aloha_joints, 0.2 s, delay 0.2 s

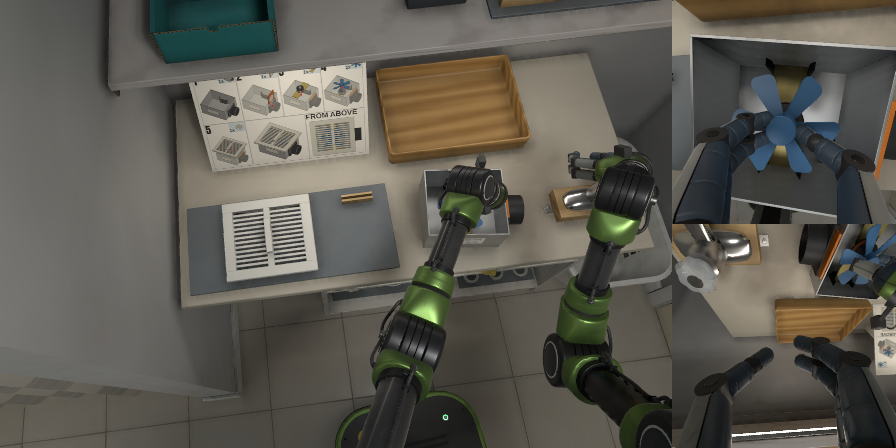R joints 17 18 123 -29 -94 -107, 600 -407 1122, 61 -1 -79, 0 100 0, 22, tips 0 -20 145, 12 19 146, -12 19 146. L joints -36 44 49 28 -70 104, 634 -211 914, 25 6 -97, -21 -97 -11, 21, tips 0 18 143, 12 -20 147, -12 -19 146. Torso joints 659. Base. Camera 235 188 2099, 33 -6 -94, -23 -97 -1
[-0.633, 0.774, 0.848, 0.484, -1.213, 1.821, 0.17, 0.000, 0.018, 0.143, 0.012, -0.020, 0.147, -0.012, -0.019, 0.146, 0.288, 0.315, 2.149, -0.511, -1.641, -1.868, 0.17, 0.000, -0.020, 0.145, 0.012, 0.019, 0.146, -0.012, 0.019, 0.146, 0.659, 0.000, 0.000, 0.000]

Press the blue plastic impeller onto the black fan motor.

[-0.632, 0.766, 0.872, 0.483, -1.228, 1.828, 0.06, 0.000, 0.010, 0.140, 0.012, -0.013, 0.145, -0.012, -0.012, 0.144, 0.287, 0.311, 2.158, -0.512, -1.644, -1.870, 0.17, 0.000, -0.020, 0.145, 0.012, 0.019, 0.146, -0.012, 0.018, 0.146, 0.660, 0.000, 0.000, 0.001]
